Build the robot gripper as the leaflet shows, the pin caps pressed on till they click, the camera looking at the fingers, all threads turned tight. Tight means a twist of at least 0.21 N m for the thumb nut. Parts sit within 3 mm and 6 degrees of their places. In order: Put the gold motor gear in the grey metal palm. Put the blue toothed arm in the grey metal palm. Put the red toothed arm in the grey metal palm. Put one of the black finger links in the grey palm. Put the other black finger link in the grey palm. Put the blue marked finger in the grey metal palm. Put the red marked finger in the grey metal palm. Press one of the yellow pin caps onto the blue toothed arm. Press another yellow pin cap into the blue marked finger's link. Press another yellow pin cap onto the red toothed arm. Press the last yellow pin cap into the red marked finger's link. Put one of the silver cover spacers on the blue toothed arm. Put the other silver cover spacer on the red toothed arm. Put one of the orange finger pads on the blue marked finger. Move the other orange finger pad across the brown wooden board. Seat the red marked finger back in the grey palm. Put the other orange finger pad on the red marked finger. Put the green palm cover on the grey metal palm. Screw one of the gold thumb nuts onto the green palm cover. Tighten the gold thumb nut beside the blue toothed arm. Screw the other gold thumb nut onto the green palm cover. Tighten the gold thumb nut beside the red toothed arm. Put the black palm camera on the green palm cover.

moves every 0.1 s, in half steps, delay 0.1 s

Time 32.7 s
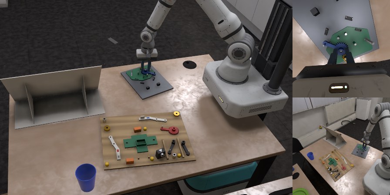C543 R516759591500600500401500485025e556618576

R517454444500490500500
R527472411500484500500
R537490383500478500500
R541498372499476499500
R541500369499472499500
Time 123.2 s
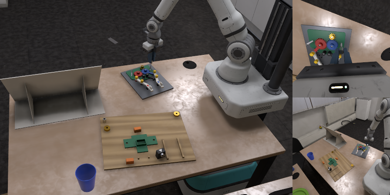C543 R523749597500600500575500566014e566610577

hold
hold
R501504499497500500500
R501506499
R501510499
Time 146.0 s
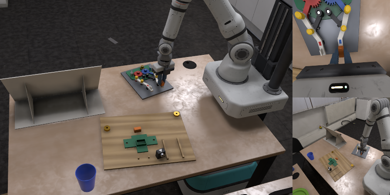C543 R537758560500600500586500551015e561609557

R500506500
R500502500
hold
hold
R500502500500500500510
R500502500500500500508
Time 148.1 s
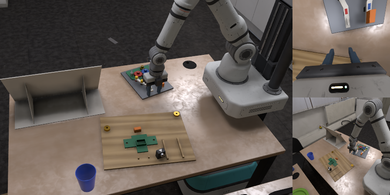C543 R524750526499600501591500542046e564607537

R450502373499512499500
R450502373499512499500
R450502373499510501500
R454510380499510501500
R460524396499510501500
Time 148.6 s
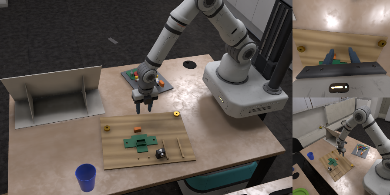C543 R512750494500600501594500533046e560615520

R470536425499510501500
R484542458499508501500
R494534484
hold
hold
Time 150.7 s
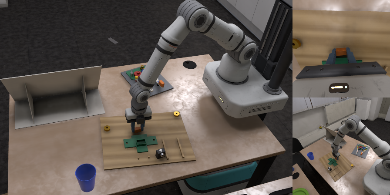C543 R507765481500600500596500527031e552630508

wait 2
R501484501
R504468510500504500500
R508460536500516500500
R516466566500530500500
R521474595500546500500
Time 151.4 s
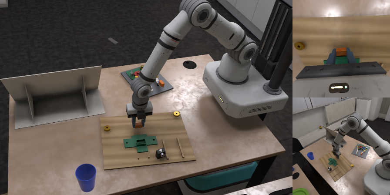C543 R508759486500600500598500520031e554626511

R525478612500556500500
R528482620501562499500
R528484620501564499500
R528484620501564499500
R528482620500564500500
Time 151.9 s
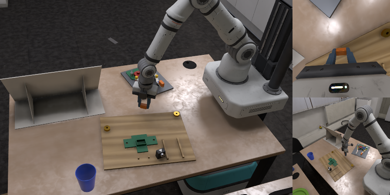C543 R514754514500600499596500470031e557616526

R529482622501562499500
R528484620501562499500
R524488610503562500500
R522494599503558500500
R518504570501544499500
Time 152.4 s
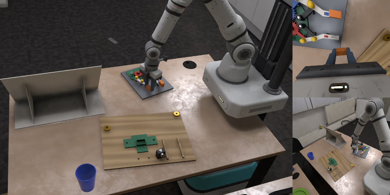C543 R521751543499600500566500425031e561609544

R510512544500530500500
R503510519
R501504507
R500500500501500499500
R500500500
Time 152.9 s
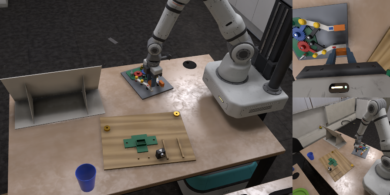C543 R522752551500600500552500414031e561609551

hold
hold
R499508499502500496500
R499516499506498492500
R499518499
R499512499502500496500
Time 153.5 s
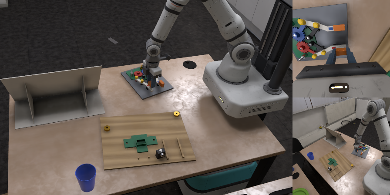C543 R522754551503600502552500414031e559611550

R500508500
R500510500500500500500
R500512500
R501512499
R500514500
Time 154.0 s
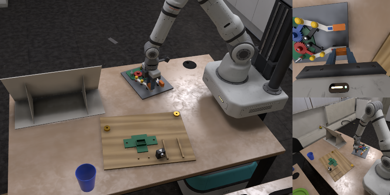C543 R522757551504600503552500415031e556613549

R500514500
R500510500
R500510500
hold
hold
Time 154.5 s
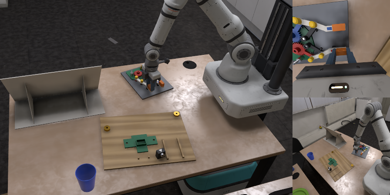C543 R522759551504600503552501415031e555614549

R500504500
R501496501
R501488501
R501480499
R501476499
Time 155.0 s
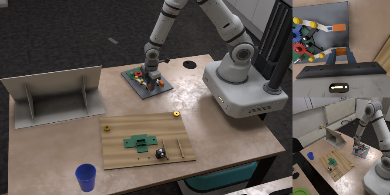C543 R522757551504600503552500415031e555614550

R500478500
R500486500
R500494500
hold
hold
R503498503499500501500
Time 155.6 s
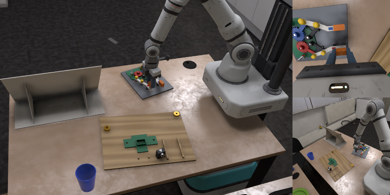C543 R522754551504600503552500415031e558611549

R506498503
R506500503499500501500
R501504501
R500508500
R500510500
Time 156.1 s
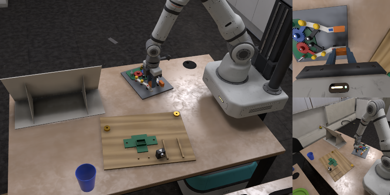C543 R523754551504600502552500415031e559611550

R500510500
R500514500
R499520501
R499524501
R499526501
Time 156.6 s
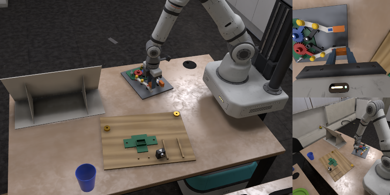C543 R523755551503600502552500415031e558612550

R499528501
hold
hold
hold
R498508504
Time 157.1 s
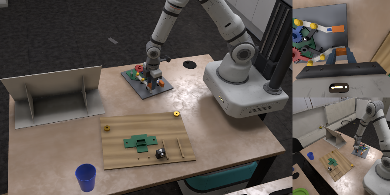C543 R523756551503600502552500415031e557612550

R498498504
R498492504
R499486501
R500482500
R500484500
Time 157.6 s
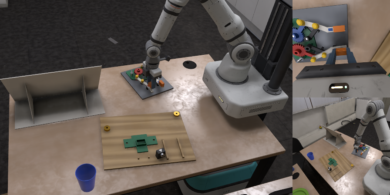C543 R523755551503600502552500415031e558611550

R500488500
hold
hold
hold
R497508500501502499500
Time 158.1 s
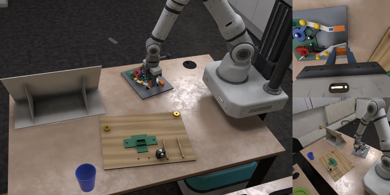C543 R523752551504600502552500415031e560610550

R497516500
R499518499501500499500
R500514500
R500510500
R500512500
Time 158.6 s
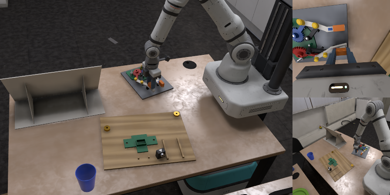C543 R523755551504600503552500414031e557612550

R500514500
R499516501
R499516501
R499518501
R499520501501500499500
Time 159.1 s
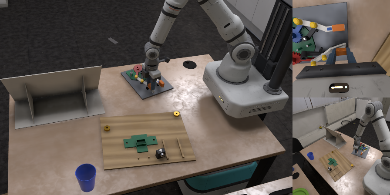C543 R522757551504600502552500414031e556613550

R500522503
hold
hold
hold
hold
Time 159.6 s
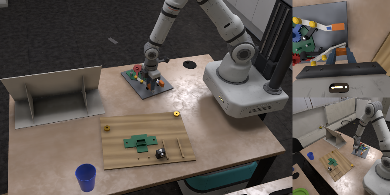C543 R522757550505600502551499414031e555614550

R503510506
R503498506
R501492504
R499488501
R500484500
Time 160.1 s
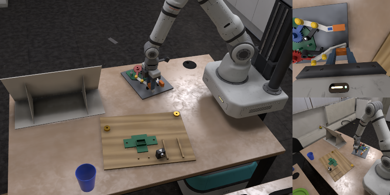C543 R522756551505600503552500414031e556613550

R500486500
R501490501
hold
hold
hold
R503498500499500501500
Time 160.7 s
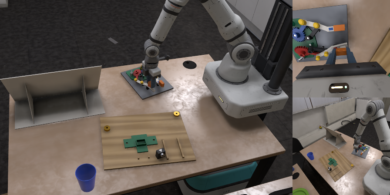C543 R522754551505600503552500414031e558611550

R504498502497500503500
R504500502
R501504501
R500508500
R500510500
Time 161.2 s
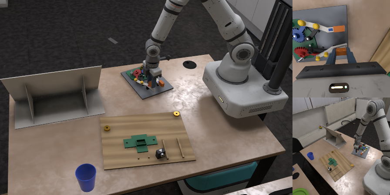C543 R523754551504600502552499414031e559611550

R500512500
R500514500
R499516501
R499514501
R500512500
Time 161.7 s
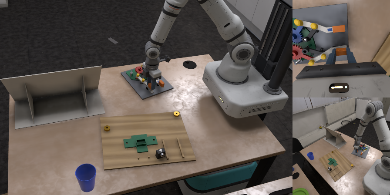C543 R523757551504600502552499414031e556613550

R500510500
hold
hold
R499504501
R499496501
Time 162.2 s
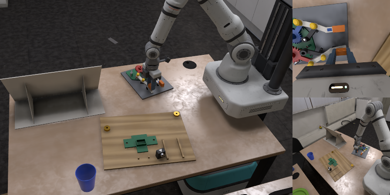C543 R523757551504600501552499414031e556613550

R499488501
R501480501
R503478500
R500478500
hold
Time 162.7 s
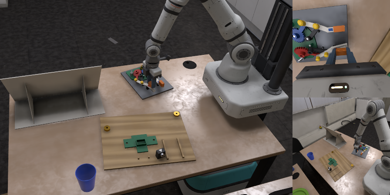C543 R523754551504600502552500414031e559611550

R500494500
hold
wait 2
R500484497
R502472490
R510476464
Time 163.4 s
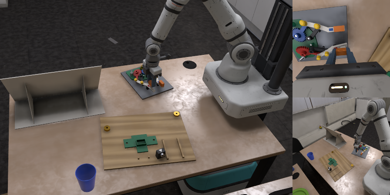C543 R523752551504600502552499414031e560609550

R519496437499500501500
R526516409500500503500
R533530393
R536536384497500503500
R536538384497500503500
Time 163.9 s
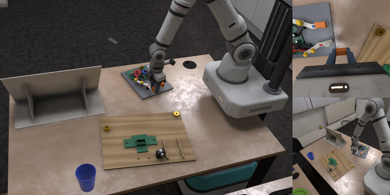C543 R528752534502600502551501414031e563608539

R533538393497500503500
R529538404497500503500
R521534433
R512530460
R505522482
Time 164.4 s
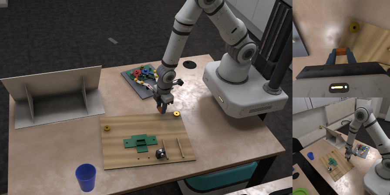C543 R535761510500600501552501414031e561614521

R502516493
R500508500
R499506501
hold
R500502500
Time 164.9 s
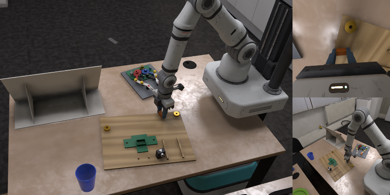C543 R536765507500600500552500414031e559617519

hold
hold
R501500501500500500510
R501500501500500500508
R500500500
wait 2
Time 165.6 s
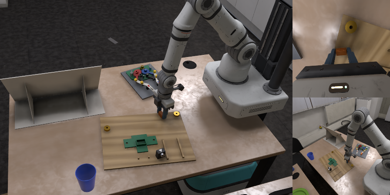C543 R536765508500600500551500414041e558617518

hold
R500488500
R500470500
R498456504499498501489
R497458511499496501500
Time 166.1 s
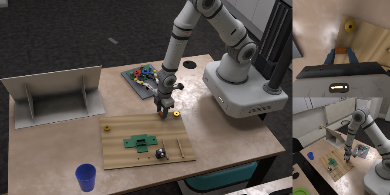C543 R536763507500600500551500414039e560615519

R487468525497484500500
R479478543494464497500
R473486557489446494500
R473490559488432492500
R473492559486422491500
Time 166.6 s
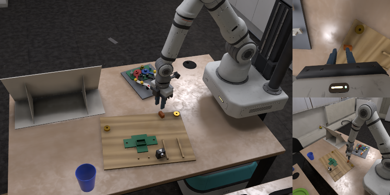C543 R532755515502600496569495428028e563610529

R473492559488414487500
R471492564488410484500
R470492565491410484500
R470492565494410484500
R471492564497410481500
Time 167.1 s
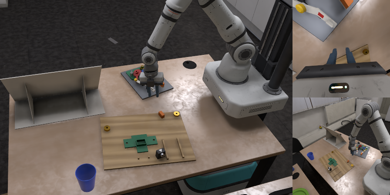C543 R525753531519598492598480493028e556613541

R470492562501412480500
R470494562504412480500
R471494564507414483500
R471498564508418485500
R473502559508428488500
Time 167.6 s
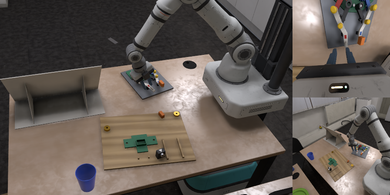C543 R517751547534593514571465561028e550620543

R476510548508448490500
R484514533504470496500
R493510517503486500500
hold
hold
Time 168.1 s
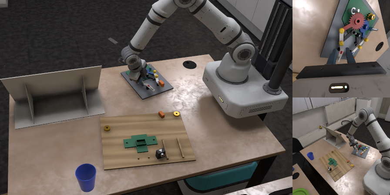C543 R512753557531590531540458582028e546624543

R500500500
hold
hold
R503506503501502499500
R505514506
R508522509
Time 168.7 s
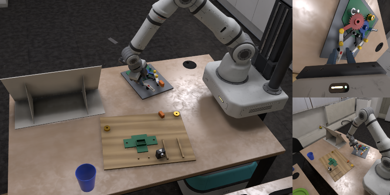C543 R513753558531590532540458581028e546624543

R511526509
R511526509
R508522509
R507516507
R504512504
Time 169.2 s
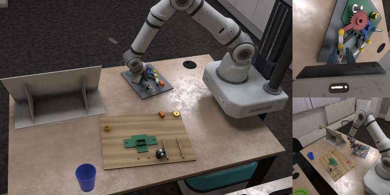C543 R515759560531589532540457581028e543627544

hold
hold
hold
R500500500500500500472
hold
hold
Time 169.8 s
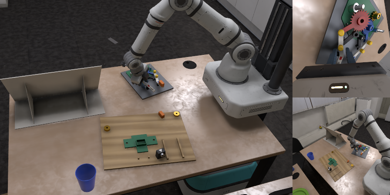C543 R515761560531589532540457581028e543628545

hold
hold
hold
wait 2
R500496500499500501500
R500494500497502506500
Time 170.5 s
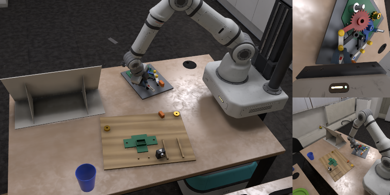C543 R515761560531589532540457581013e543628545

R500490500494504514500
R499488499492504521500
R497484500489506526500
R499484501487508530500
R503484503486508532500
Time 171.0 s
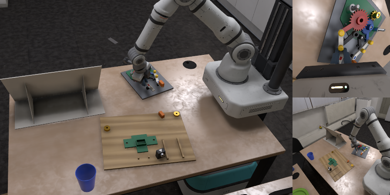C543 R515759560520594526547467582013e547622547

R506488503487508528500
R507492505490506522500
R507496505493504517500
R507496505497502511500
R506498503
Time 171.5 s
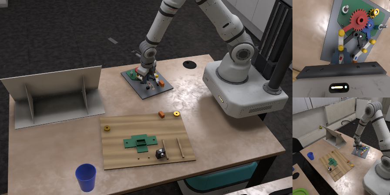C543 R516756561500599515557487581013e555614551

R503498503
hold
hold
hold
hold
R501504499
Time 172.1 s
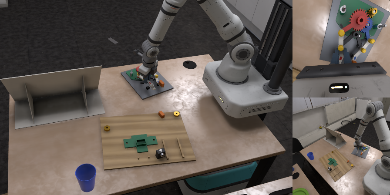C543 R517756562498599515558489581013e556614552

R501506499
R501508499
R500506500
R500506500
R500504500
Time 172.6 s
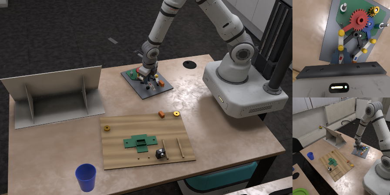C543 R517758562498599515558489581013e555615552

R501504501
R501504501
R500504500
R500504500
hold
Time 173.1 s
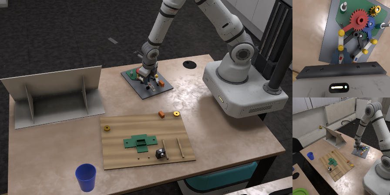C543 R517759562498599515557489581013e554615552

hold
hold
R499498499
R497498500
R494498500
R493498501
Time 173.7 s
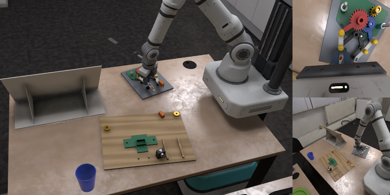C543 R517759562498599515557489581013e553616552

R492498500
R493498501500502500500
R493500501
R493500501
R494498500
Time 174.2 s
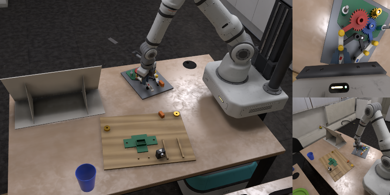C543 R515759562498599515558489581013e553616552

R496498501
hold
hold
hold
R501498499497500500500
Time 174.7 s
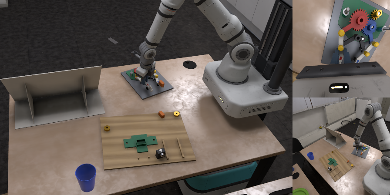C543 R514759562498599515558489581013e553616552

hold
R500496500496498498500
R500496500493498498500
R499494501492500497500
R500496503492500497500
